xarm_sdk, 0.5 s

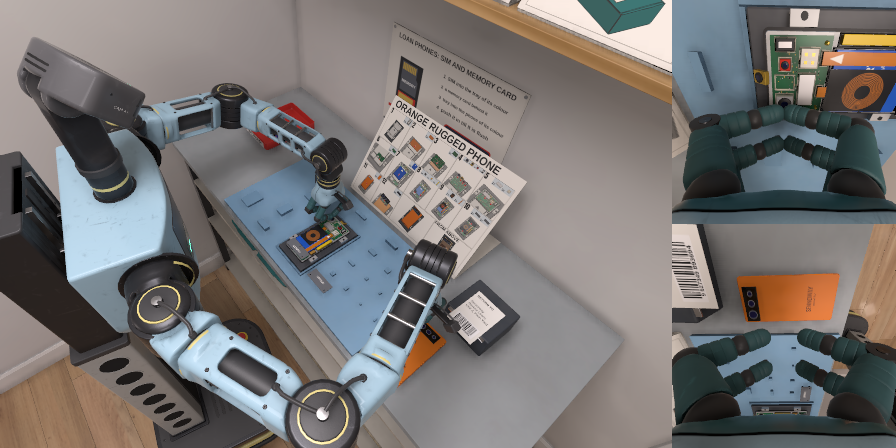R 486 -326 112, 0 0 -100, -98 -20 0, 22, tips 19 -19 109, 19 19 109, -19 19 109, -19 -20 109. L 480 72 40, -1 3 -100, -98 -21 0, 0, tips 19 6 109, 19 -7 109, -19 -7 109, -19 7 109. Base. Camera 175 -588 900, 28 56 -78, 90 -44 1
right.set_servo_cartesian([486.2, -325.6, 112.1, 179.9, 0.2, -78.2])
right.set_gripper_position(169)
right.move_thumb(18.6, -19.0, 109.4)
right.move_index(18.6, 19.4, 109.0)
right.move_middle(-18.6, 19.3, 108.6)
right.move_ring(-18.6, -19.6, 109.1)
left.set_servo_cartesian([479.8, 71.6, 39.6, 179.8, 1.9, -77.8])
left.set_gripper_position(0)
left.move_thumb(18.6, 6.2, 109.4)
left.move_index(18.6, -7.2, 109.2)
left.move_middle(-18.6, -6.8, 109.4)
left.move_ring(-18.6, 6.8, 109.4)
base.move(0.0, 0.0, 0.0)

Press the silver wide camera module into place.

right.set_servo_cartesian([486.0, -325.5, 112.4, 180.0, 0.2, -78.2])
right.move_thumb(18.6, -19.8, 109.2)
right.move_index(18.6, 19.5, 108.9)
right.move_middle(-18.6, 20.1, 109.1)
right.move_ring(-18.6, -19.8, 109.6)
left.set_servo_cartesian([479.5, 70.4, 23.1, 180.3, 2.0, -77.8])
left.move_thumb(18.6, 4.1, 108.4)
left.move_index(18.6, -4.3, 107.1)
left.move_middle(-18.6, -3.9, 107.2)
left.move_ring(-18.6, 3.8, 107.2)
base.move(-0.2, 0.0, 0.0)
